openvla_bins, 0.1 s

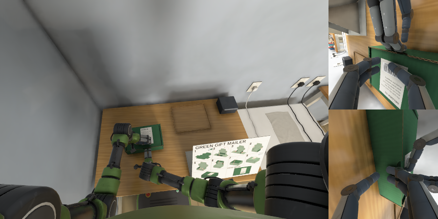R -101 279 969, -12 -39 91, -8 -91 -40, 14, tips 0 -16 145, 12 15 147, -12 15 147. L -105 203 947, 69 32 65, -72 40 57, 16, tips 0 19 147, 12 -14 146, -12 -14 146. Base. Camera 1023, 0 -51 -86

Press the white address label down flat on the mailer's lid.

128 128 128 128 128 128 30 128 128 128 128 128 128 128 128 128 128 128 128 128 128 128 37 128 127 127 128 128 128 128 128 128 128 128 128
